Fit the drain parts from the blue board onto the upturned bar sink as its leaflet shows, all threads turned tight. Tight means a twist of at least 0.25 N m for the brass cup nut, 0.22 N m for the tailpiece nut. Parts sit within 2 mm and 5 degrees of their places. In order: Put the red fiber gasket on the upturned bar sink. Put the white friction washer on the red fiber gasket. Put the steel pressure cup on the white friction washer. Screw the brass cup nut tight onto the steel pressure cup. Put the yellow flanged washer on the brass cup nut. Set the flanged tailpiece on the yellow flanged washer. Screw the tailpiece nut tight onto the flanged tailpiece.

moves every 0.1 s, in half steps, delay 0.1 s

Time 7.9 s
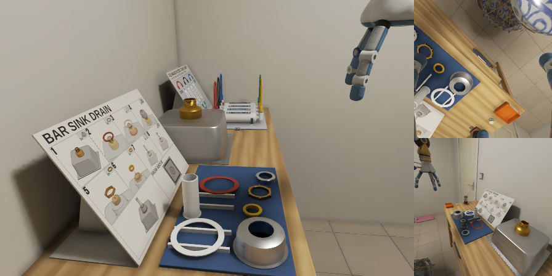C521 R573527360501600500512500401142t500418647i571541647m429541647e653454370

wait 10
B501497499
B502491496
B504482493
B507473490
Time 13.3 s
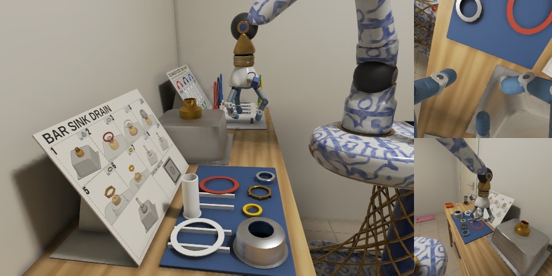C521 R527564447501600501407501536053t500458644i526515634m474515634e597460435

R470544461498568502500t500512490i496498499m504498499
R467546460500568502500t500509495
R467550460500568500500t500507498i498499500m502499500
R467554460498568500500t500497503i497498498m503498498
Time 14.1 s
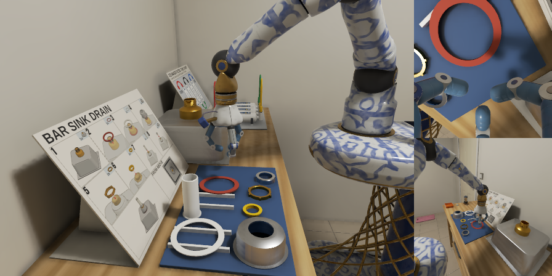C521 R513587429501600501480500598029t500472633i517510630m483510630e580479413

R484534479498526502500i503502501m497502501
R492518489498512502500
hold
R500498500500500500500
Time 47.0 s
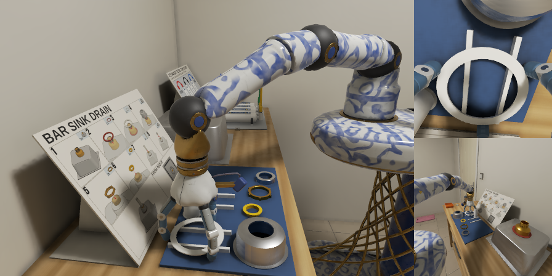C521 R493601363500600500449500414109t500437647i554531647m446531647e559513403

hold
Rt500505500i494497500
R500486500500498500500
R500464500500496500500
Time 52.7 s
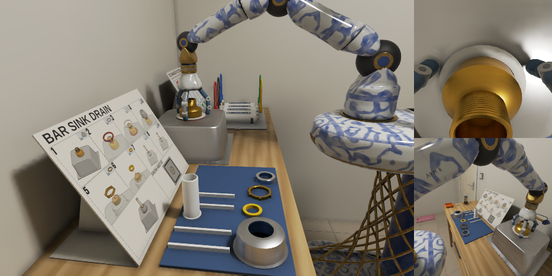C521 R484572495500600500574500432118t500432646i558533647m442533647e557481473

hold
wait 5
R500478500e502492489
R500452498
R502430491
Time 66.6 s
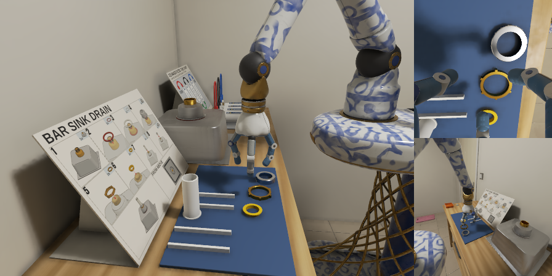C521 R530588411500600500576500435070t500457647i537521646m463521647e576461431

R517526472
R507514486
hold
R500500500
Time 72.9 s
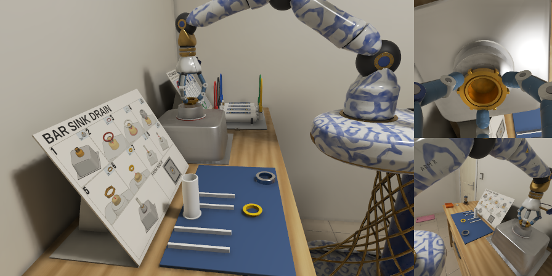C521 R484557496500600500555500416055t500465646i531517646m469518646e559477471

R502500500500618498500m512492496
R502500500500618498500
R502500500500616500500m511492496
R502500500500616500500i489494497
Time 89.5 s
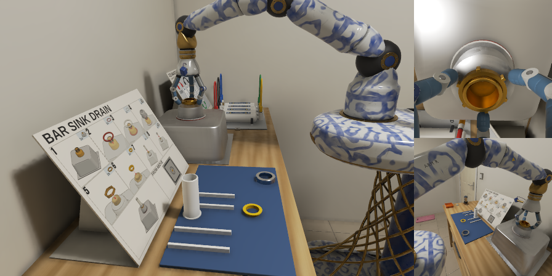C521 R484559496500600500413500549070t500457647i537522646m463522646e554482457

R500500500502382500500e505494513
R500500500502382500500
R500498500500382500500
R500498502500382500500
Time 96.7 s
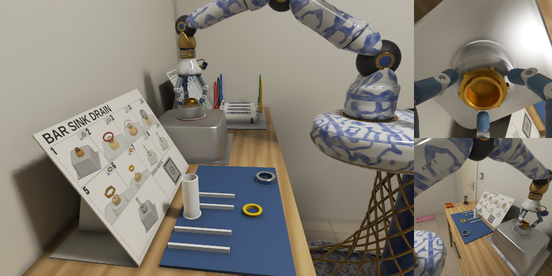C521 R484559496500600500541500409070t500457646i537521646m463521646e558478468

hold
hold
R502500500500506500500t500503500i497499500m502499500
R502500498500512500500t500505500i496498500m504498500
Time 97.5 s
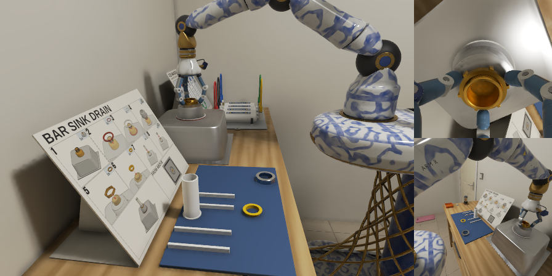C521 R484559496500600500529500404060t500463647i533519647m467519646e558478468

R500500500500614500500t500499500i500501500m501499500
R500502500498616500500t500504499i494497499m505497499e491508475
R500502498498616500500t500509497i488493496m511493496
R500500498500616498500t500514496i483490495m515491495
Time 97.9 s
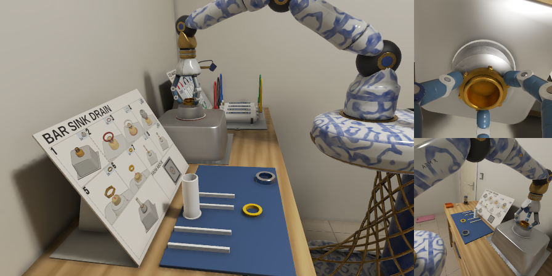C521 R484559496500600500448500415057t500464647i532518647m469518647e557479464

R500500500500616498500i485492495
R500500500500616500500
R500500500500618500500
R500500500500618500500i486492495e491510477
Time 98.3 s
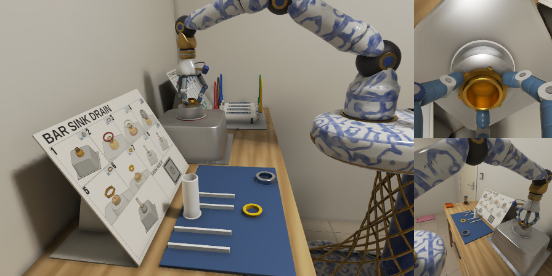C521 R484559496500600500401500486054t500465646i531517646m470518646e555480460

R500500500500616500500
R500500500500616500500
R500500500500616500500
R500500500500616502500
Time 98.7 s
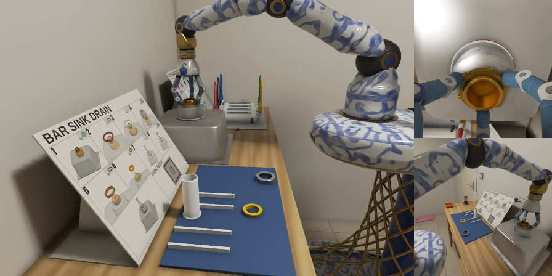C521 R484559496501600500426500567054t500465646i531517646m470518646e553483456

R500500500500618502500e492514479
R500500500500616500500
R500500500500616500500
R500500500500612500500
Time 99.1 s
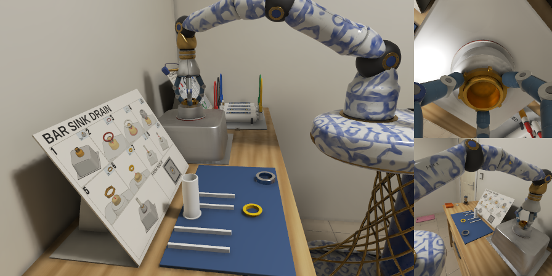C521 R484559496500600500504500600054t500465646i530517646m470518646e552485452

R500500500500594500500
R500500500500572502500
R500500500500558502500
R500500500500550500500e494510491
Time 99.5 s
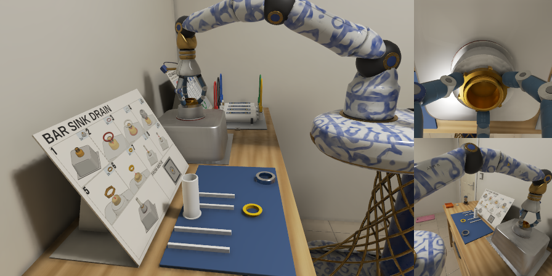C521 R484559496500600500564500577054t500466646i531517646m470518646e551487450

R500500500500544500500
R500500500500540500500
R500500500500534500500i484492495m513490496
R500500502500530500500
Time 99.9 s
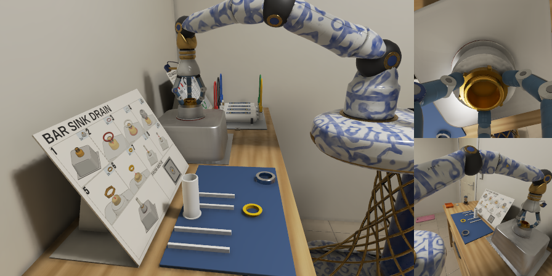C521 R484559496500600500585500552054t500466646i532516646m471519646e550489449

R500500502500524500500i483494495m510488496
R500500502500516500500
R500500502500510500500
Ri482496495m509487496
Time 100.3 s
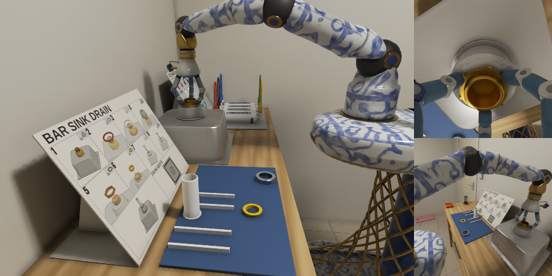C521 R484559495500600500592500540054t500466646i533516646m472520646e550489448

hold
hold
Rt500506498i490498498m505494498
Rt500499500i500499500m501500500
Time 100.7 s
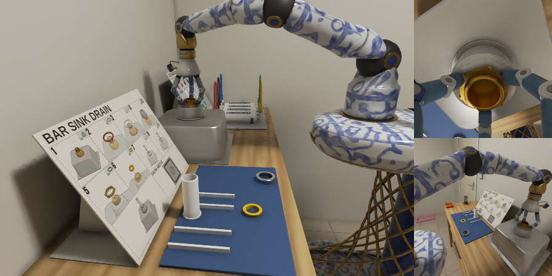C521 R484559495500600500592500540054t500466646i533516646m472520646e550489448

Ri502500500m500501500
Rt500499500i502500500m499501500
Rt500498500i502501500m498501500
Rt500497500i502501500m498502500
Rt500493500i504504500m494502500
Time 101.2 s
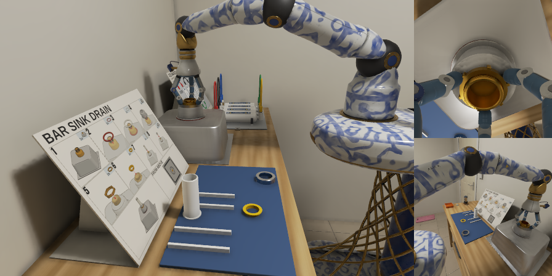C521 R484559496500600500592500539059t500463646i535517646m470521646e550489448

Rt500493500i502504500
R500498500m495500500
Rt500499500
Rt500501500i500501500
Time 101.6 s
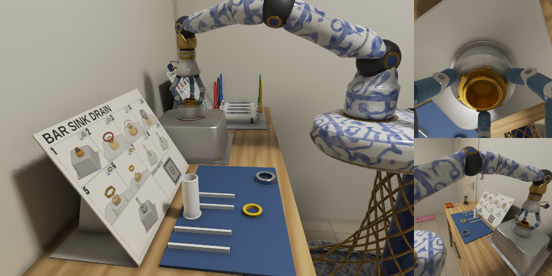C521 R484559496500600500592500538070t500456646i537520646m465522646e550489448

R500500500
R500488500500498500500
R500468500500496500500
R503456493500488500500
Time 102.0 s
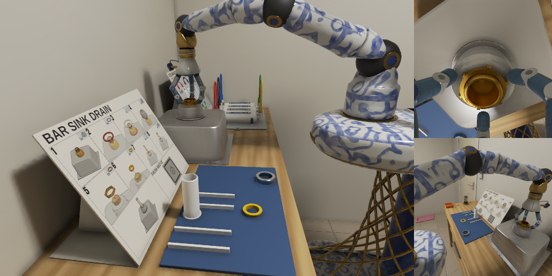C521 R484558496500600500592500539070t500456646i537521646m464522646e550489449

R507460482500474500500
R515474462500458500500
R523492442500442500500e525468450
R528508427500428500500t500505500i496498500m504497500
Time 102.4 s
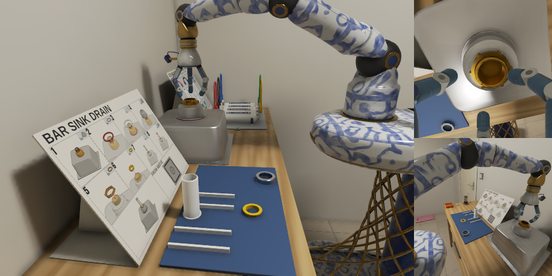C521 R486551490500600500580500560070t500457646i537521646m464522646e553483446

R529518419500416500500
R531522418500410498500t500505500i496498500
R530522425502408498500t500505500i496498500m504498500
R528524427502408500500t500502500
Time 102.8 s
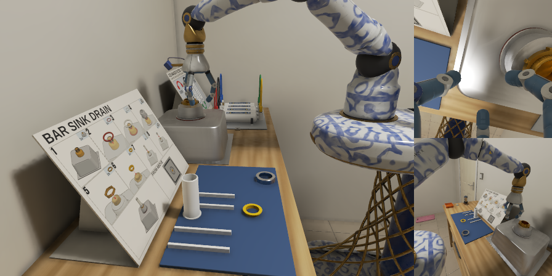C521 R493555473500600500528500596061t500462647i534519646m467519646e561475434

R527524429500408500500t500506498i492495498m508496498e532474475
R526524434500408498500t500501500i499499500m500499500
R524526436500408498500t500505499i494497499m505497499
R524526436500408498500t500499501i502501501m498501501
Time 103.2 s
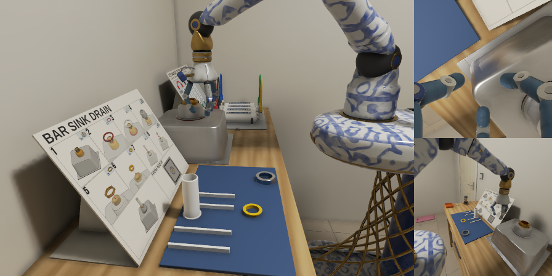C521 R498561458500600500459500591051t500466646i529516646m472516645e568469429

R524524436500408500500m498501501
R524524438500408500500
R525526440500408500500
R523526440500408500500e513492493
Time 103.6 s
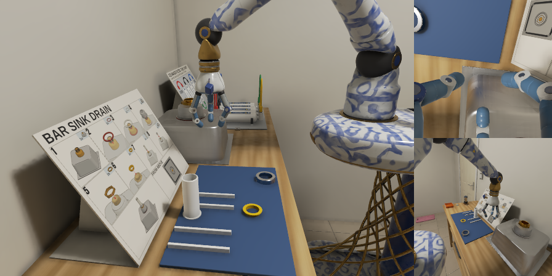C521 R503566444500600500410500544053t500465646i530517646m470517646e573465428

R523526440500408498500
R524526438500408498500
R525526440500408500500
R524528438500408500500
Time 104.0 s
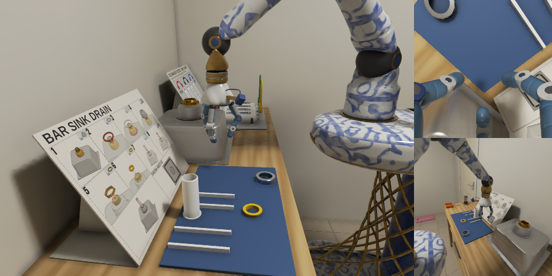C521 R509572431500600500403500475054t500465646i530517646m470517646e575464427

R524528436500408500500
R524530436500408500500
R526530436500408500500e498506488
R528532433500408500500e495510487
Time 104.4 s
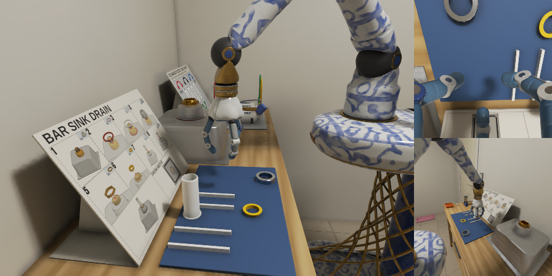C521 R513579417500600501442500419054t500465646i530517646m470517646e575464427

R529532431500408500500e493512487
R528534427500408500500e491516485
R529536423498408498500e488520482
R529536423498416500500e487522478
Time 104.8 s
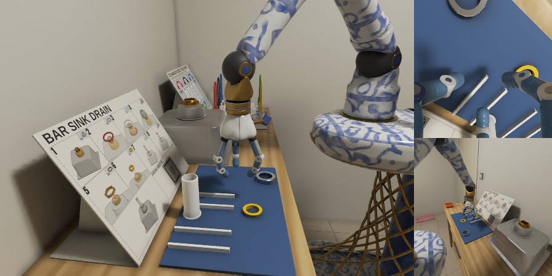C521 R519586401500600501509501400054t500465646i530517646m470517646e574466423

R529534429500426500500
R525528440500442500500
R520524455498460500500
R511514471498476500500
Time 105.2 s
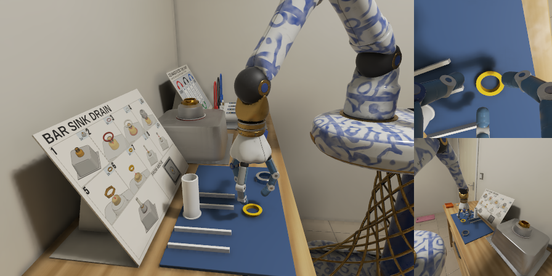C521 R525593387500600501556500417054t500465646i530517646m470517646e571471418

R504504487
R502500498
R500500502500500500500
hold
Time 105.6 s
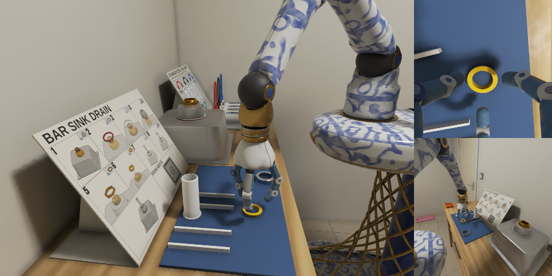C521 R526594384500600500562500422054t500465646i530517646m470517646e571473417

R500506500
R500518502
R500526502
R500526502
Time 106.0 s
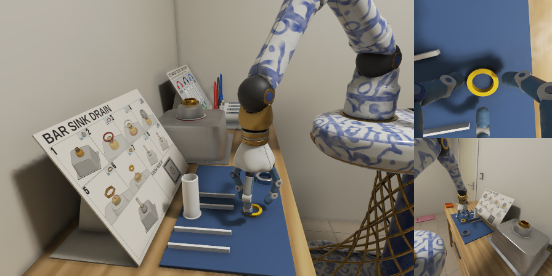C521 R526597385500600500562500422054t500465646i530517646m470517646e570474417

R500520502t500505500i496498500m504498500
R500516502
R500510500i496498500m504498500
R500504500t500505500i496498500m504498500
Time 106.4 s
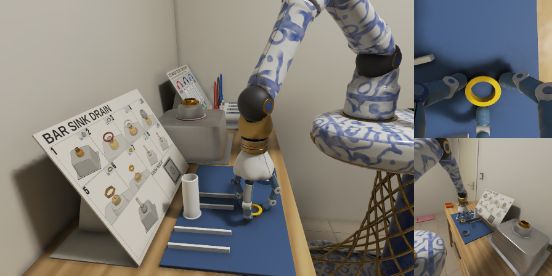C521 R526601385500600500562500422047t500470646i528516646m472516646e568477416

Ri496498500m504498500
Rt500505500
Rt500500501i495498500m505498500
Rt500501499i497499499m503499499
Rt500502499i496499499m504498499
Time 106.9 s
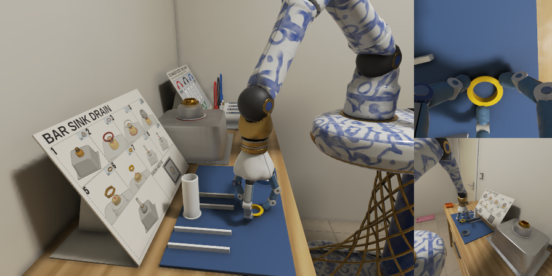C521 R526601385500600500562500422043t500473647i527515647m474515647e568477416

hold
hold
R499482504
R496460509
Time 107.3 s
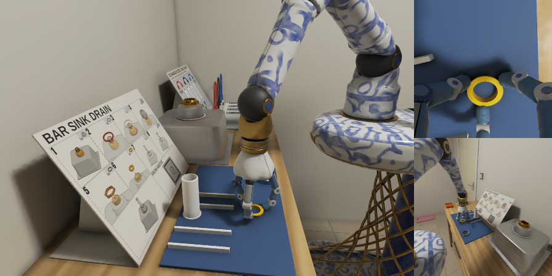C521 R526601385500600500562500422043t500474646i527515647m474515647e568477416

R489444527500498500500i497498499
R481440549
R471436571500498500500
R467434588500496500500e513460556
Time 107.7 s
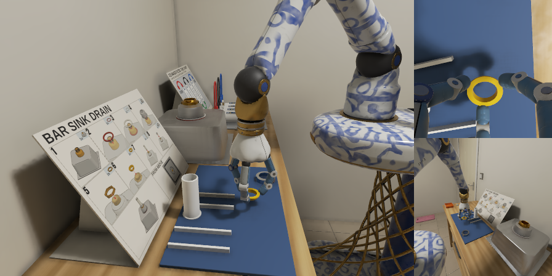C521 R523591391500600500563500422042t500474646i527515647m474515647e570470422

R462436597500496500500
R460442604502496500500
R458446606502496500500
R458446606500494500500
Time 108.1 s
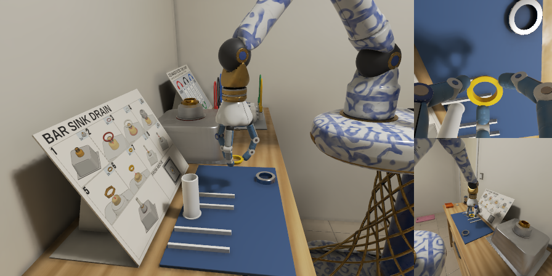C521 R516577411500600500565500424042t500474646i527515647m474515647e573462435

R456448609500494500500
R456452609502496500500
R457456611502496500500
R457458611500494500500
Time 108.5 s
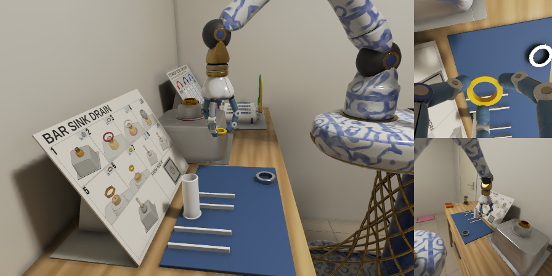C521 R507566435500600500568500427042t500474646i527515647m474515647e574459447

R457460613500494500500e489510539
R457464613502496500500
R457466611502496500500
R455468613500496500500
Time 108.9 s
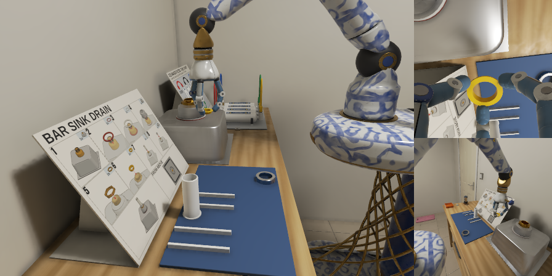C521 R498557459500600500571500429042t500474646i527515647m474515647e571461457

R457476611500496502500
R461482602
R467490588502498502500
R472496573
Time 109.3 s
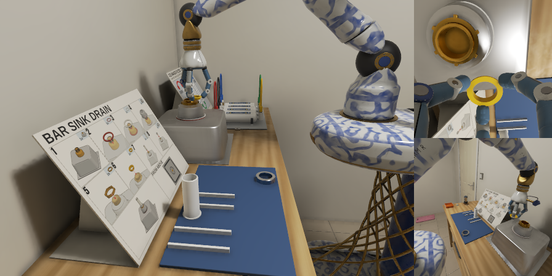C521 R489551483500600500573500431042t500474646i527515647m474515647e566469467

R478502555500498500500
R485504540
R492504520
R497500505
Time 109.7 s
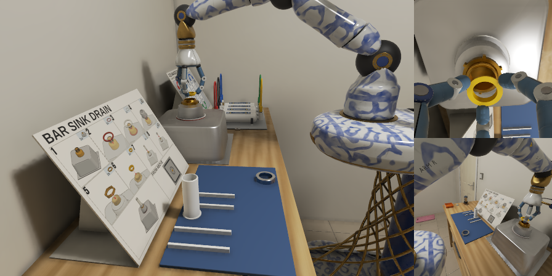C521 R484551496501600499574499432042t500474646i527515647m474515647e561476474

hold
hold
R502508500
R502516500
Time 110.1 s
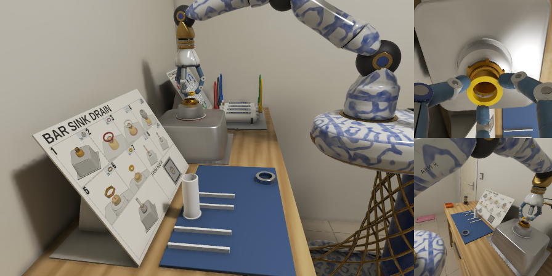C521 R483551496500600500574500432042t500474646i527515647m474515647e560477474

R502516500
R500514500
R500512500
R500512500
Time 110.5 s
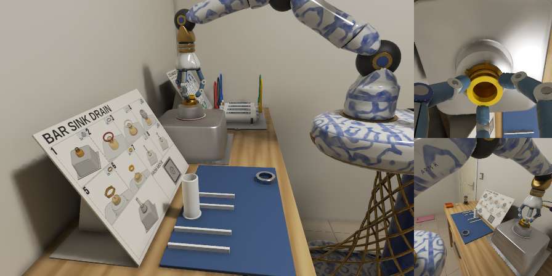C521 R484555496500600500574500432042t500474646i527515647m474515647e560477474

R500508500
R500506500i498499499m502499499
Rt500501500i499500500m501500500
Rt500499500i501500500m499500500
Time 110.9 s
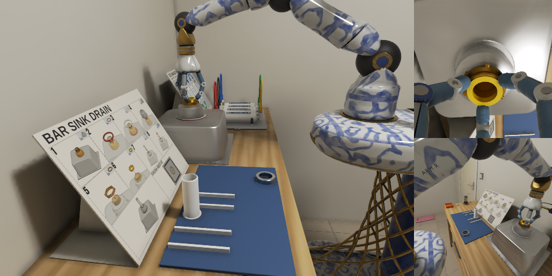C521 R484556496500600500574500432042t500474646i527515647m474515647e560478474

Rt500498500i501501500m499501500
Rt500497500i502501500m498501500
Rt500497500i503501500m498501500
Rt500494500i505503500m495503500
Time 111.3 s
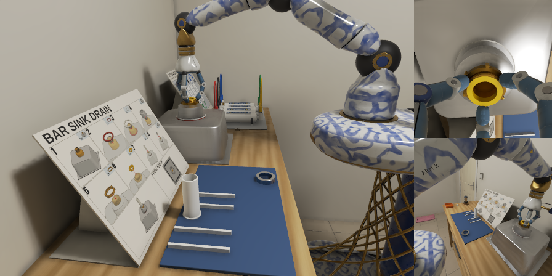C521 R484557496500600500574500432045t500472647i528516647m473516647e560478474

Rt500494500i503502500m496502500
Ri501501500m498501500
Ri499500500
hold
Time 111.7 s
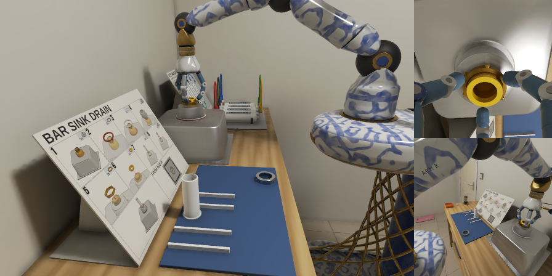C521 R484557496500600500574500432055t500465647i531518647m469518647e560478474

hold
R500476500
R501456496
R502456479
R504468456m501500500
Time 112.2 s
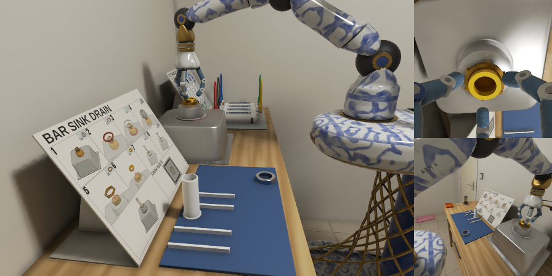C521 R484552496500600500574500432055t500465647i531517647m469518647e561477474

R504484430t500502499i497498499m504498499
R506496409t500502500i498499500m502499500
R507508391i497499499m503498499
R508516378t500502500i498499500e509480441
